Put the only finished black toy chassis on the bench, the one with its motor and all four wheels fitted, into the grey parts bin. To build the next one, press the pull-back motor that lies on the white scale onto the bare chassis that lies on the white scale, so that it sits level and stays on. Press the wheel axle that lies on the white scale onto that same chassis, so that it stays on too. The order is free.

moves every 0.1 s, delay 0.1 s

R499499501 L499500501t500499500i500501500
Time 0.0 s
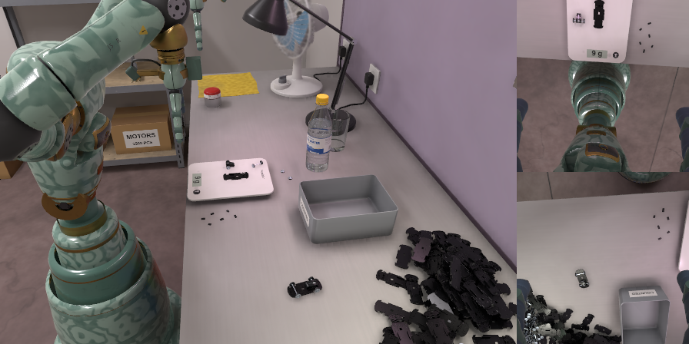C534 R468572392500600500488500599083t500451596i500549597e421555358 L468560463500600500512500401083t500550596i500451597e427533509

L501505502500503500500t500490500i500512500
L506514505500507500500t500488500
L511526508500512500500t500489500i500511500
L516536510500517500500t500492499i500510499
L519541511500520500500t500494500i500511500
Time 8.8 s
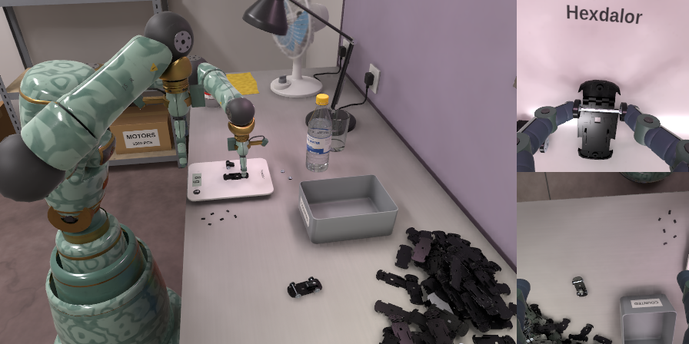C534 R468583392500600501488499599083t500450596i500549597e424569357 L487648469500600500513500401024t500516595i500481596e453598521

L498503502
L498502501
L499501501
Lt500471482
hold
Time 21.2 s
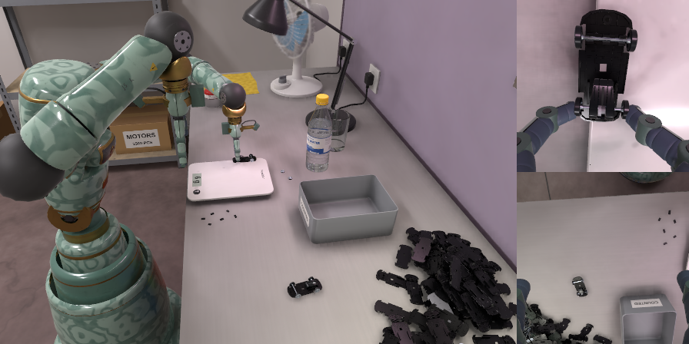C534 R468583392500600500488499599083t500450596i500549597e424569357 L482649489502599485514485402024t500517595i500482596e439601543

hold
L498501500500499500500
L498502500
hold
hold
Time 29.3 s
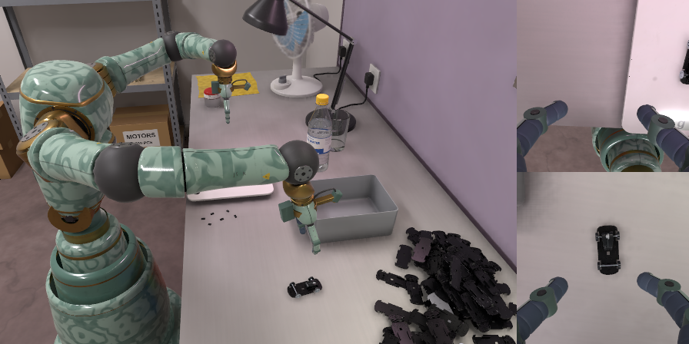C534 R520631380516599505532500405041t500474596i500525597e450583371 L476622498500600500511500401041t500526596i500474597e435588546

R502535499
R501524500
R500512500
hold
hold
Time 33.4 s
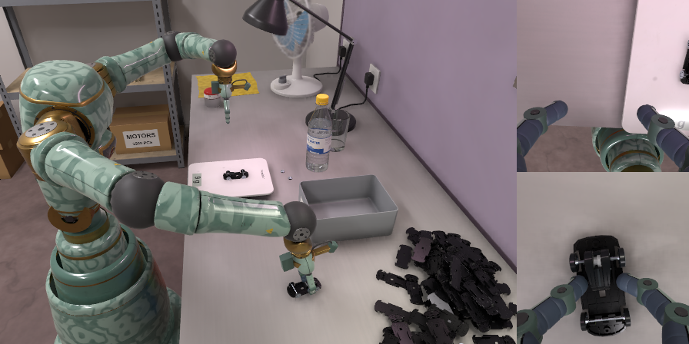C534 R520654379517598506531500405017t500486597i500513597e452594371 L476622498500600500511500401041t500526596i500474597e435588546

hold
hold
hold
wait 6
R498489500e501493502
R498477500
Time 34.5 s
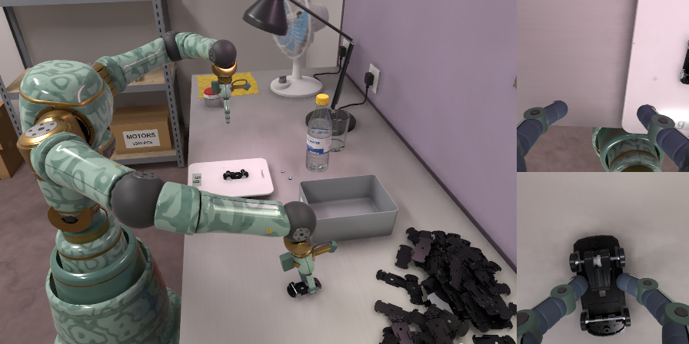C534 R520653379516598506531500405017t500486597i500513597e452593371 L476622498500600500511500401041t500526596i500474597e435588546

R499463501
R499455502500501499500
R502455511500500498500
R507461523501500498500
R512476536501500497500
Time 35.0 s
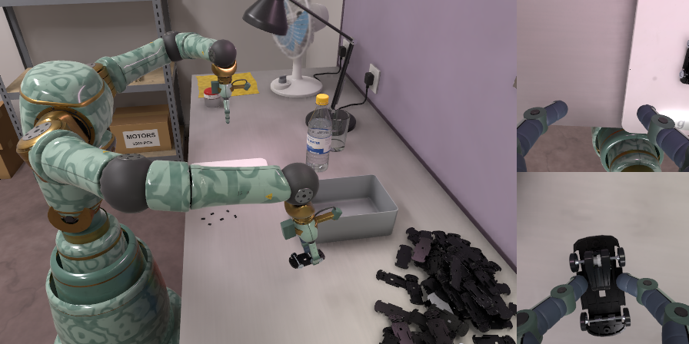C534 R522634382518598506531500405017t500486597i500513597e450586371 L476622498500600500511500401041t500526596i500474597e435588546

R514490545501500496500e516493525
R515498548501500496500e517496529
R515499548501500495500
R516500548502500495500
R516499548502500495500 L499499500
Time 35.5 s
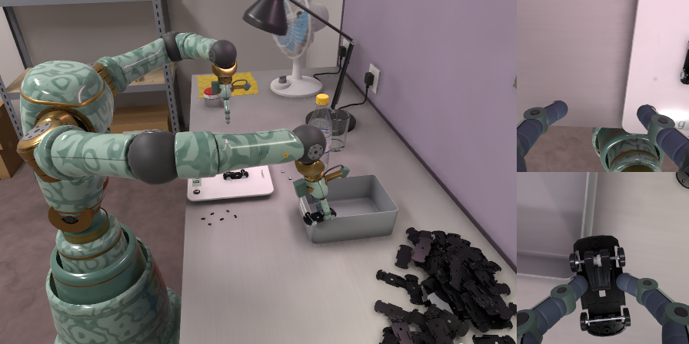C534 R531630409526596509531500405017t500486597i500513597e459583386 L476622498500600500511500401041t500526596i500474597e435588546

R514500545502500495500
R512500541501500496500
R509499531501500497500
R506499521501500498500
R502499510
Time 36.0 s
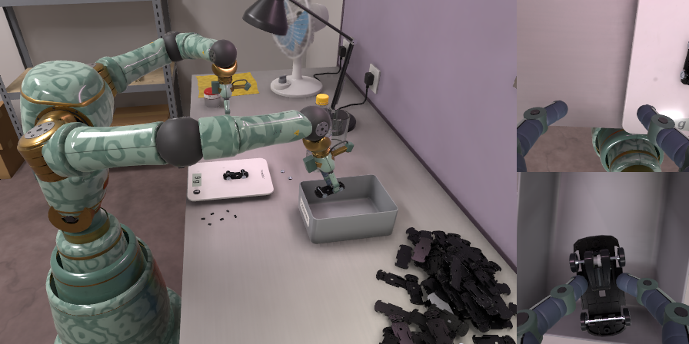C534 R538630428532594511531500405017t500486597i500513597e465585401 L476622499500600500511500401041t500526596i500474597e435588546

hold
hold
R498499499
R498501499
R498510500
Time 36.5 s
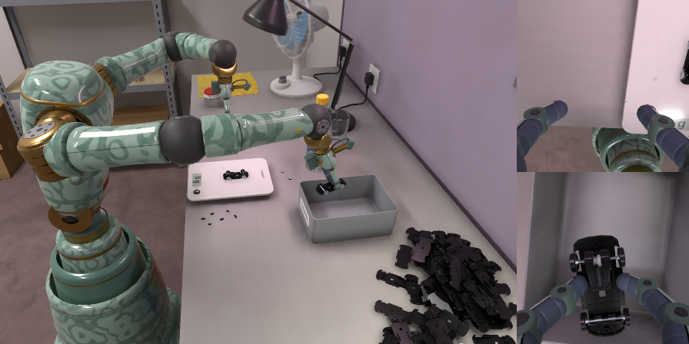C534 R539630429532594511531500405017t500486597i500513597e465586402 L476622499500600500511500401041t500526596i500474597e435588546

R498521499e502509504
R497531499500500499500
R497535499
R498530499
R498522500
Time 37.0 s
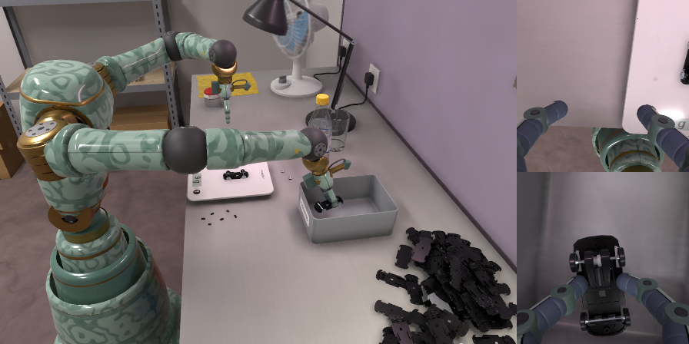C534 R539644428533594511531500405017t500486597i500513597e466590401 L476622498500600500511500401041t500526596i500474597e435588546

R497515500
R497510499
R498505499
R499503500
hold
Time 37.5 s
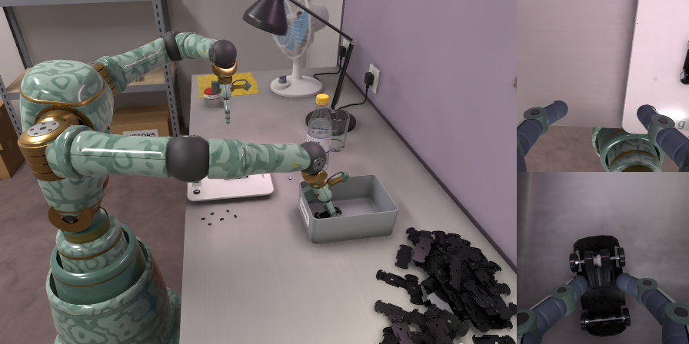C534 R539651428533594511531500405017t500486597i500513597e466595402 L476622498500600500511500401041t500526596i500474597e435588546

R498500500
hold
hold
hold
hold
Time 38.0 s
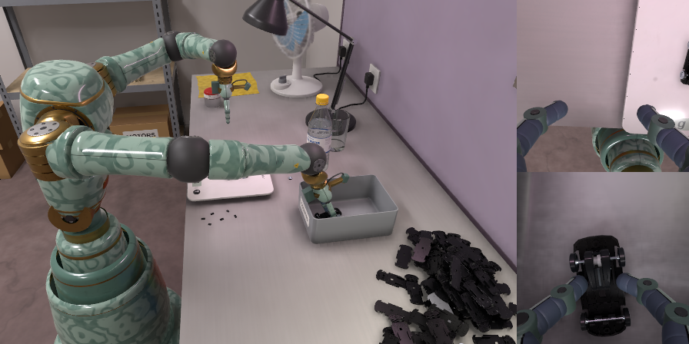C534 R539651428533594511531500405017t500486597i500513597e466596402 L476622499500600500511500401041t500526596i500474597e435588546

R497498499
hold
hold
hold
Rt500505498i500491497
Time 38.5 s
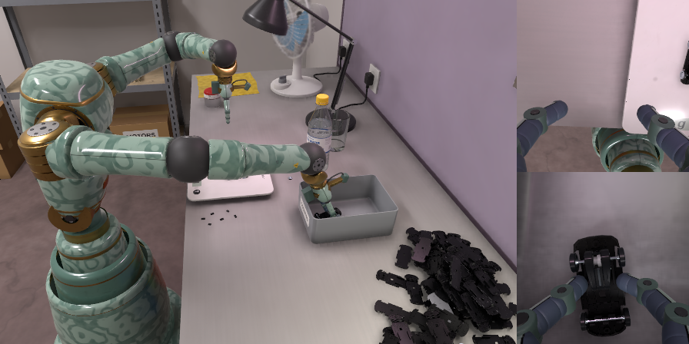C534 R538651428533594511531500405017t500486597i500513597e466595402 L476622499500600500511500401041t500526596i500474597e435588546

Rt500499499i500499499
Rt500492500i500508500
Rt500490500i500511500
Rt500491500i500511500
hold
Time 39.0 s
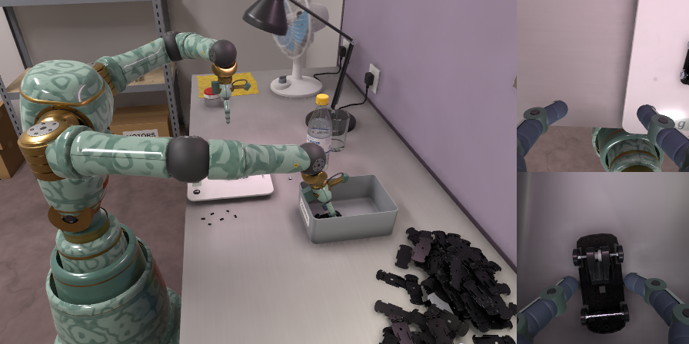C534 R538651428533594511531500405034t500477597i500521597e466595402 L476622499500600500511500401041t500526596i500474597e435588546

hold
hold
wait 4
R498495500
R498486500
R498474500500499500500
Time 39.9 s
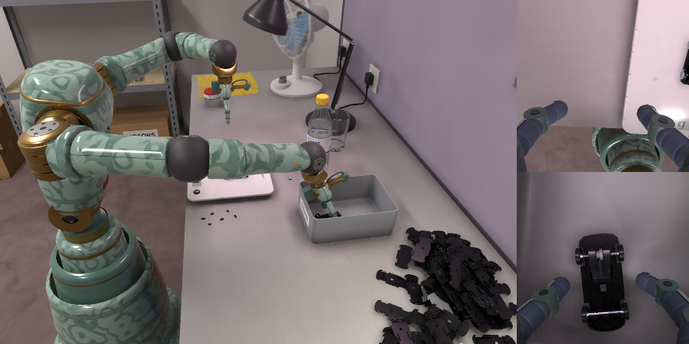C534 R538649428533594511531500405039t500475596i500525597e466594401 L476622499500600500511500401041t500526596i500474597e435588546

R498464500
R498461500
R497461500
R497467500e499485506 Le502501500
R498476500
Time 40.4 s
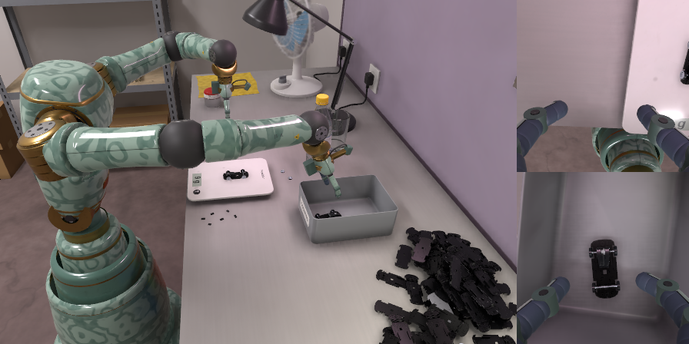C534 R538630428533594511532500405039t500475596i500525597e465585401 L476622498500600500511500401041t500526596i500474597e435588546

R499485500
hold
hold
hold
hold
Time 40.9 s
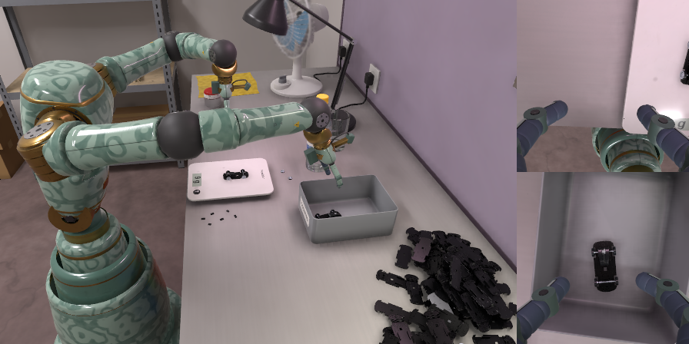C534 R538626429533594511532500405039t500475596i500525597e465583401 L476622498500600500511500401041t500526596i500474597e435588546

hold
R498500499
hold
hold
hold
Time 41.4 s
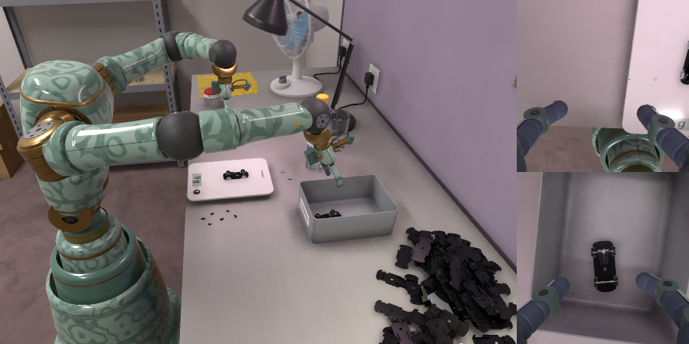C534 R538627428533594511532500405039t500475596i500525597e465583401 L476622498500600500511500401041t500526596i500474597e435588546

done
